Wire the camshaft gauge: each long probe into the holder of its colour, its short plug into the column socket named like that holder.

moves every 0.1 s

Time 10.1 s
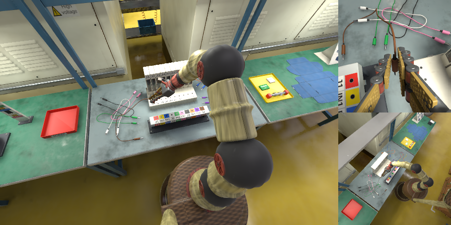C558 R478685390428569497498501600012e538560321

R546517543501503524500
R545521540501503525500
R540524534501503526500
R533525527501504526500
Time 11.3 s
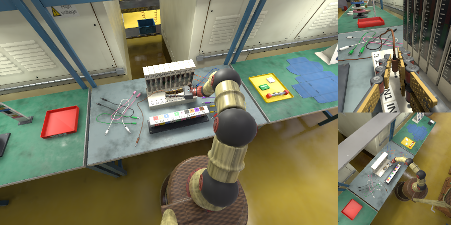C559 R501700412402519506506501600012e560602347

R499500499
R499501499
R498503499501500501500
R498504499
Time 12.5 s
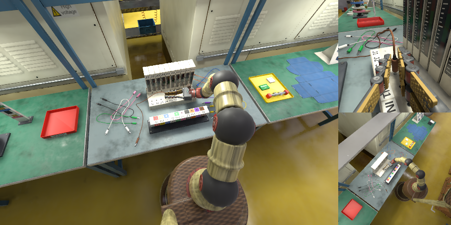C559 R500704412402518506506500600012e560605349

R499501499
R499502499
R499506499
R499508499
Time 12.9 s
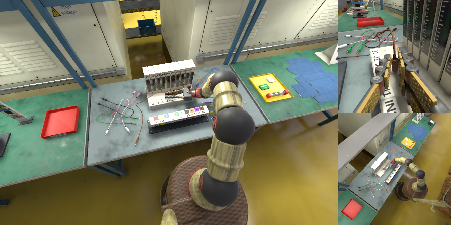C559 R500705412402518506506500600012e560606349

R499510499
R499512499
hold
hold
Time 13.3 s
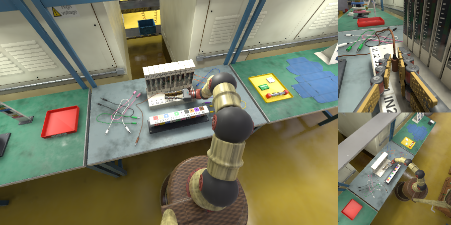C558 R500707413401516505505499600012e560610351

R499507499
hold
hold
R499502499
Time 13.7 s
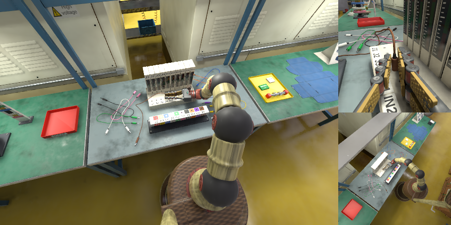C558 R500707413401516505505499600012e560610352

R499498499
hold
R499497499
hold
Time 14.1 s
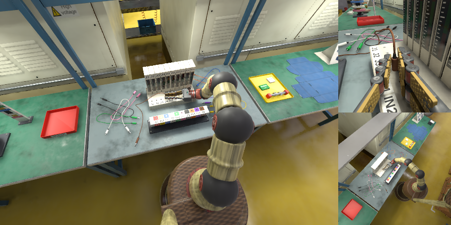C559 R500707412402518505505500600012e560608350

hold
R499499499500500500511
hold
hold
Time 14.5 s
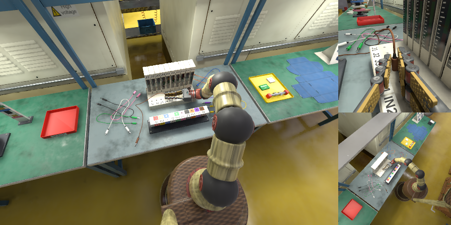C559 R500707412402518505505500600012e560608350

R500499499
R506494499
R512487498
R515476498
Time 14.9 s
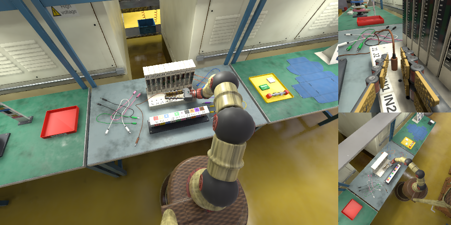C559 R502705412402518505506500600023e561606349

R514468497500499499516
R511464497501492494500
R507466494502485488500
R504467492504478483500
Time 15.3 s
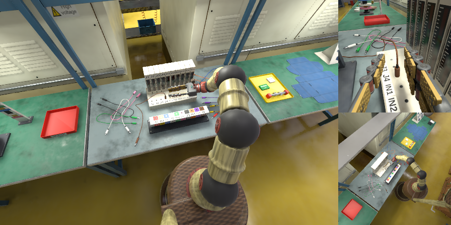C559 R507693411403525497496499600039e562595346

R501467487505473481500
R498468482508470481500
R494472478510470482500
R490476475511469484500
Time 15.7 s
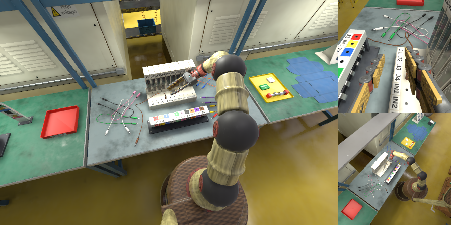C559 R507681404420550467459495591039e554583343

R487479474512468486500
R485484472513468489500
R483487471514468491500
R481490470514468493500
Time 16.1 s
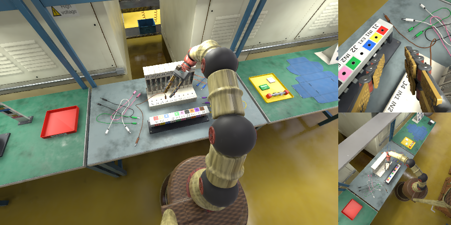C559 R502675394448569449424490564039e542573338

R479493470515467494500
R477497469514467496500
R476499469514467498500
R476501469513467500500
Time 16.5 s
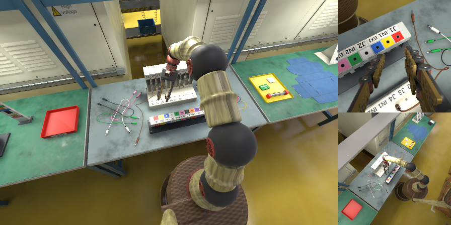C559 R493674382477582448403487521039e530565329

R476502471512467501500
R476505471511467502500
R476507472511467503500
R476509472510467504500
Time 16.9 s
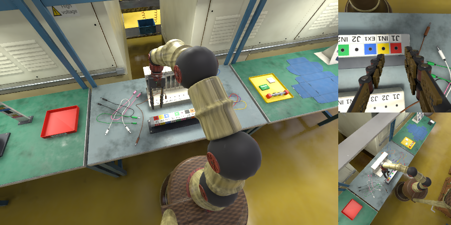C558 R483676371498590457405485473039e521559318

R476510472510466505500
R477511474509466505500
R477512475508467506500
R478513476506467506500
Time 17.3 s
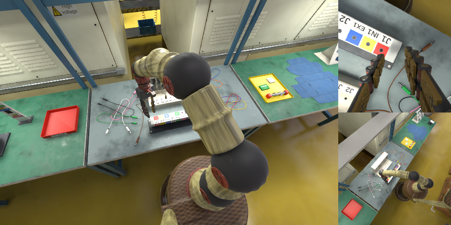C558 R473682360509595470430485431039e514556308

R478514477506466507500
R480515478505466507500
R480516478505466508500
R481516479504467508500
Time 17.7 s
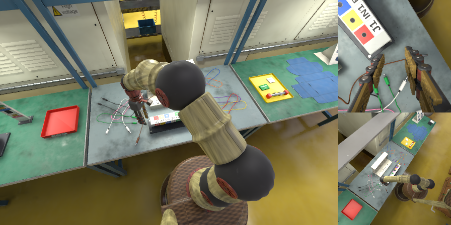C558 R464688352512598483471487405039e510556301

R482516481503466508500
R484517482502466508500
R485517484501466508500
R487517485500466508500
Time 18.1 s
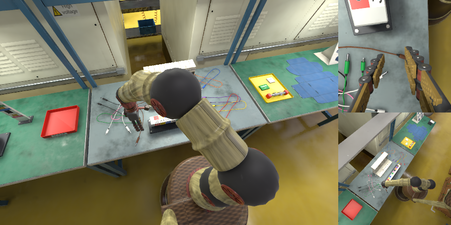C558 R458695345508599490514489402039e508557296

R488517486499466507500
R490517487498466507500
R491517488498466507500
R493517490497465506500
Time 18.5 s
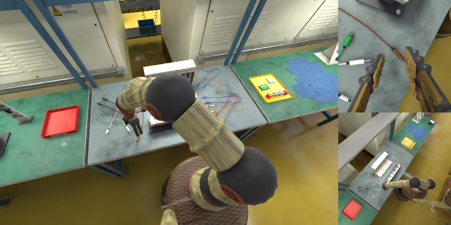C558 R452704340502600491563492423039e505560296

R495517491496466505500
R496515494496468504500
R499514495496471503500
R500509496497478502500
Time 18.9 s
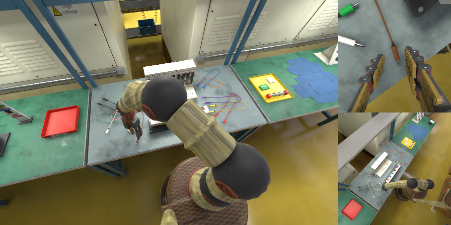C558 R450711337502599486591492459039e501564299

R501506497498485502500
R501502498499492501500
R502500499
hold
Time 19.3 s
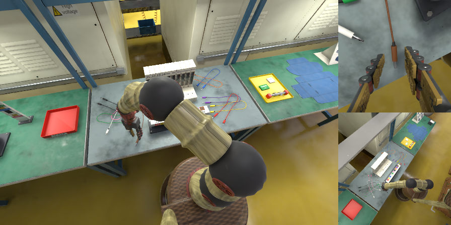C558 R450713336503599484596493473039e500566300

hold
R501506500501500500483
R501514499
R502519498500499500500
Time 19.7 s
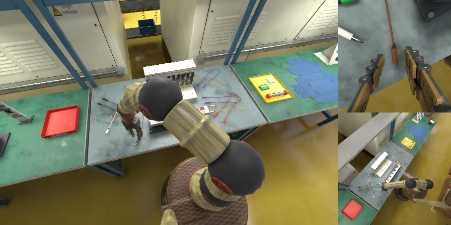C558 R450715337503599485596493473039e499568301

R501517498
R502514497
R502511497
R502507498
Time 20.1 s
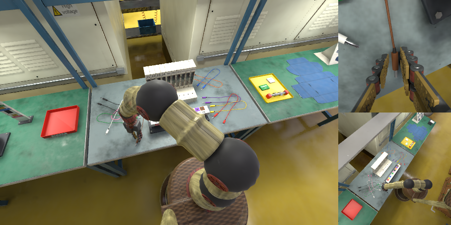C558 R450722336503599485596493474022e497572303

R501504499
R501501499
Re506510494
R501499499501500501485
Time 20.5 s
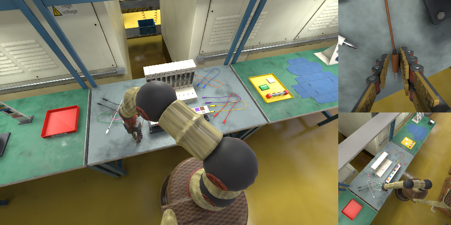C558 R450724336503599485596493474022e497573303

Re503510496
R501499499500500500500
hold
hold
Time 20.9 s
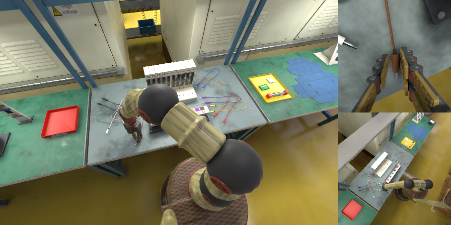C558 R450724336503599485596493474018e498574302

hold
hold
hold
hold
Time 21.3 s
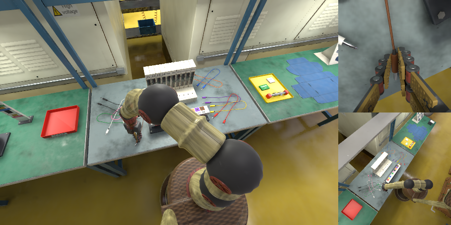C558 R450724335503599485596493474012e498574302

hold
hold
hold
R501495499
R501490499
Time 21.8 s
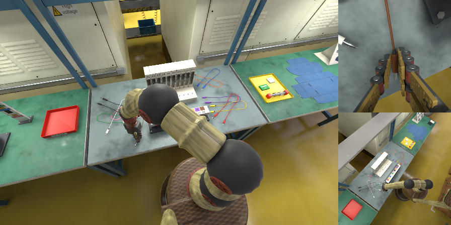C558 R450723335503599485596493474012e498574302

R501481500
R502473500501501500500
R502463503504507499500
R504456506508513497500e513477481
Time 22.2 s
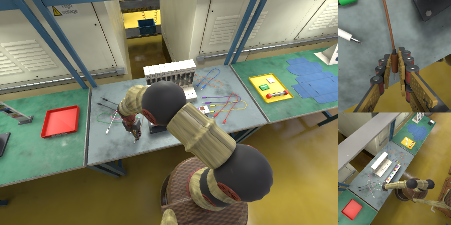C558 R451712336503599489594494468012e502567298

R506448515513518495500e516476477
R509443523517520492500
R514441530519520490500
R518442534520519488500
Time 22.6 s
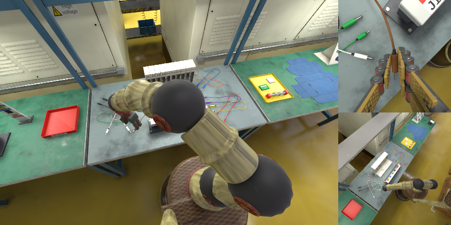C558 R454693345510599507584495445012e509557289

R522445535519518486500
R525446535519517484500
R530448534519516483500
R533449533518514482500
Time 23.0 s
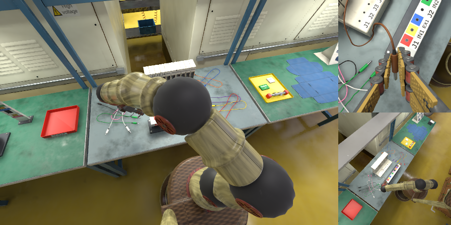C558 R465669360536589528566497425012e511552286

R537449532517513480500
R540451530516512479500
R543452528516511479500
R546455526515510478500
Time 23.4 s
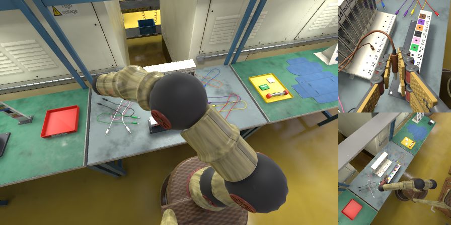C558 R481650372563568537552498415012e509552288

R549456523514509478500
R552458520513508478500
R556461517512507478500
R558464515512506477500
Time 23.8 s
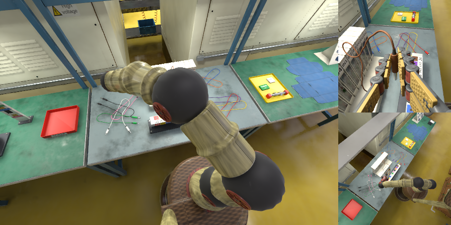C558 R502634380583540539542500409012e510552292

R561470511511504478500
R563476507510501479500
R566484502509499480500
R566493499508497482500
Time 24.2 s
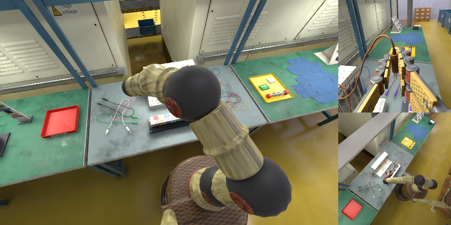C558 R527626383590510541542500409012e516552293

R564508495507495485500
R559522492505492488500
R551537490503490493500
R543547489501489497500
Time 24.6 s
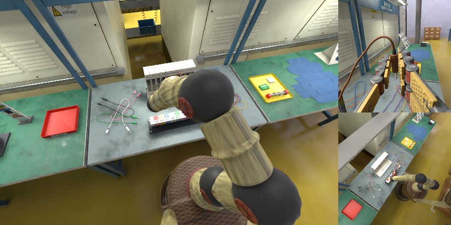C558 R546634381586495550550500414012e522554293

R533556489498489501500
R525561491497488503500
R518564492495489505500
R513565494494489507500
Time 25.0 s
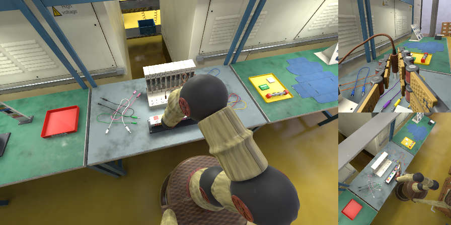C558 R557658378577499563563500423012e523562299

R508561495493490507500
R505554497494492507500
R503541498495494506500
R502528498496496504500
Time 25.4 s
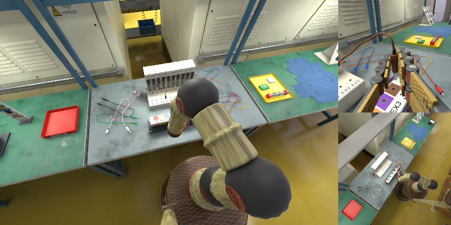C558 R559681377569511572572500431012e523572305

R501513498
R501504499499499501500
hold
hold
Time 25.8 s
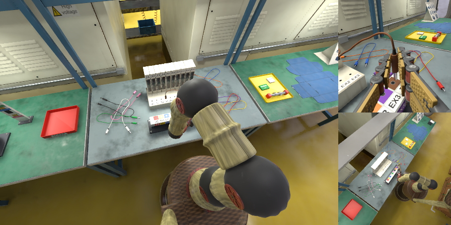C558 R559684377567513573573499432012e523573306

hold
hold
hold
R501498499
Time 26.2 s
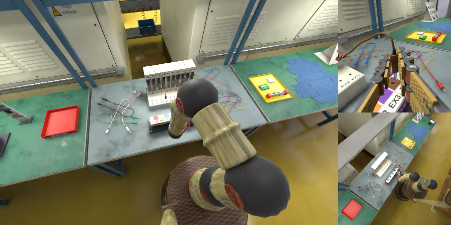C558 R559684377568513573573499432012e523573306

hold
hold
hold
hold
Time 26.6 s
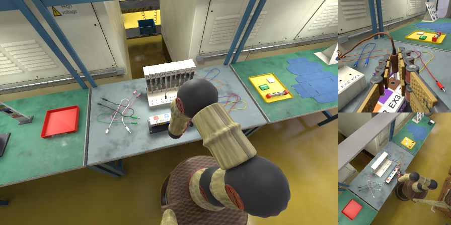C558 R559684377568513573573499432012e523573306

hold
R500501500501500500500
R499503501
R498504502
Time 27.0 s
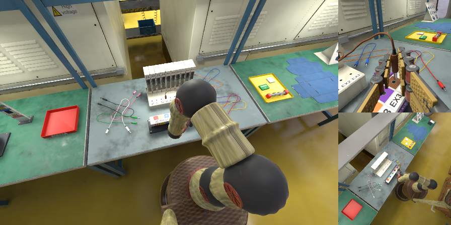C558 R558685378568512573573500432012e522574307

R498503502501500500500
R500503501
R502502501
R503501501
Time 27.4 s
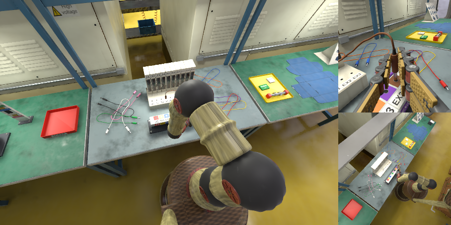C558 R558686378568512573573500432012e521576308

R503501500
R502504499
R501505499
R501504500
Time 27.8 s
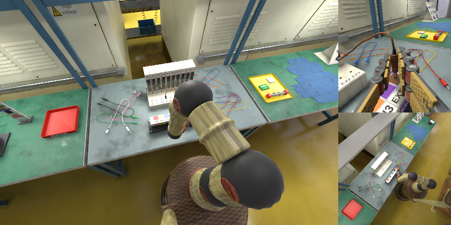C558 R558688378568512573573500432012e521578309

hold
hold
hold
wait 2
R501500499
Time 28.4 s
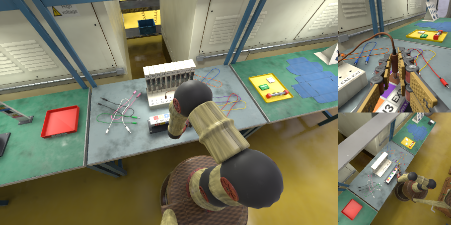C558 R558689379568512573573500432012e521578310

R501501499
R501505500
R501508500
R501511500
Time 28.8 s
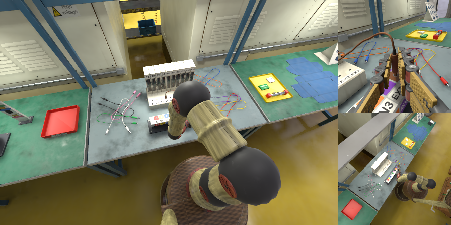C558 R558691379568511573573500432012e520580311

R502511500
R502512500
R502515500
hold
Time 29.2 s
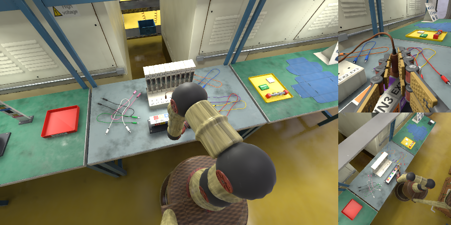C558 R558693380568509572573500431012e519584314

hold
R502508500
hold
hold
hold
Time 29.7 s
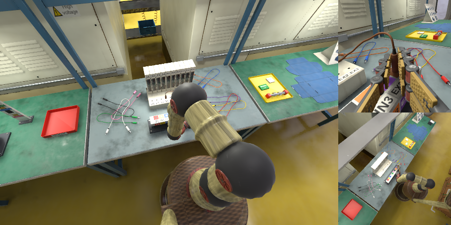C558 R558693380568509573573500431012e519584314

R502503500
R502498500
R502497500
hold
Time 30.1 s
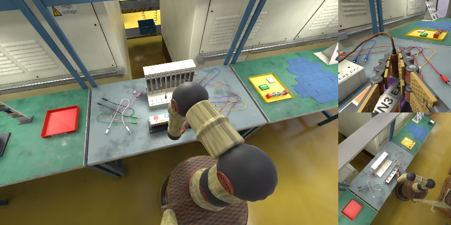C558 R558693379568511573573500432012e520582312

hold
R501498499500500501511
Re503502494
hold
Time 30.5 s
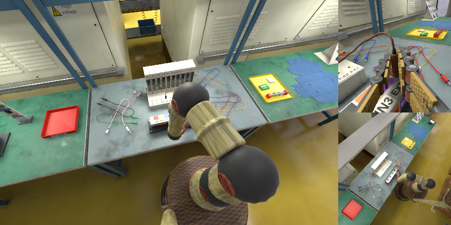C558 R558693378568512573573500432012e520582311

hold
hold
hold
hold
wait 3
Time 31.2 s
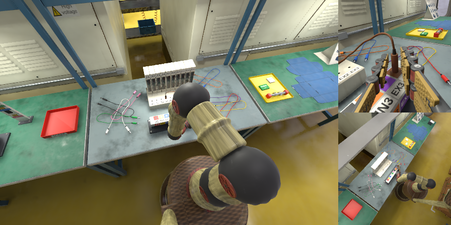C558 R558693378568512573573500432023e520582311

R499496497
R495492493
R492482489
R491471488e500479478
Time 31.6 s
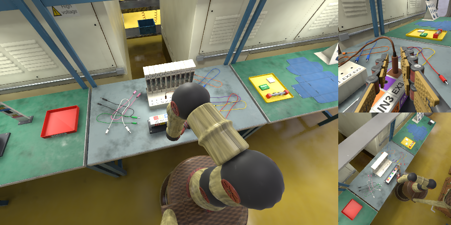C558 R555688375568512573573500432023e519579308

R494466490497503502516
R500469493492508507500
R509473498487513512500
R520474503483516516500
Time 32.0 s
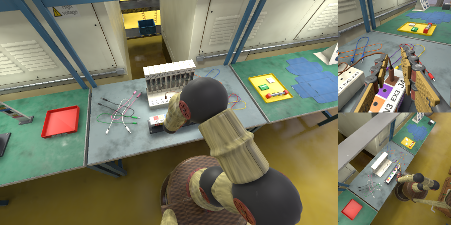C558 R556677374573529562565499424029e524563298

R531480508482518519500
R540489514482518522500
R543501520483517523500
R544511525484516524500
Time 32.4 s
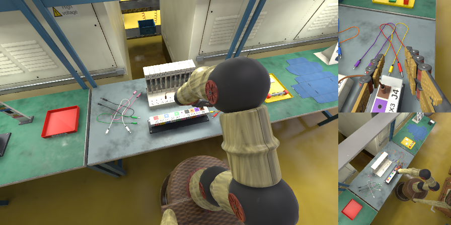C558 R569674379572559536548495412039e536549295

R541522528486515525500
R539529530488514526500
R535534530490514527500
R530538529492514528500
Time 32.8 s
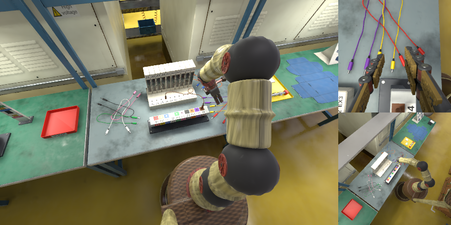C558 R586688392546589507528493404039e548550312

R525541527493513529500
R519542525494513529500
R514540521496512528500
R507537515497510526500
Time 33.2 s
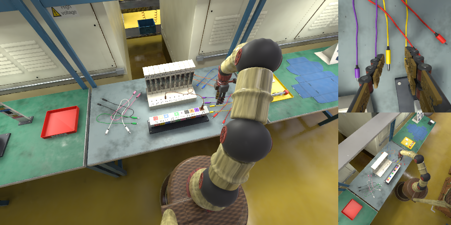C559 R593705402508599494513493401039e565562331

R502529508499508522500
R498520502499506517500
R496510499500504510500
hold
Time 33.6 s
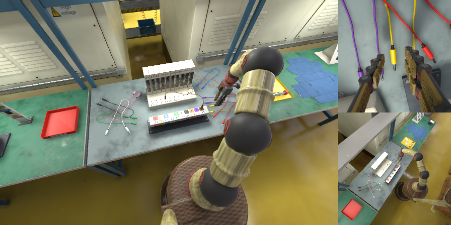C559 R593713404487599492507493400039e575572337

R497500498500500501500
hold
hold
hold
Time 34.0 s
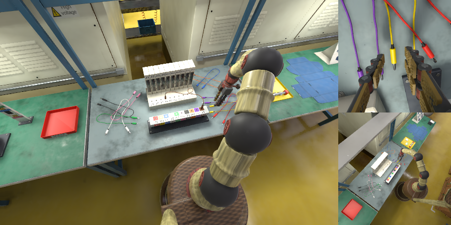C559 R593713404486599492507493400039e576573337

hold
R498497498
R497497497
hold
hold
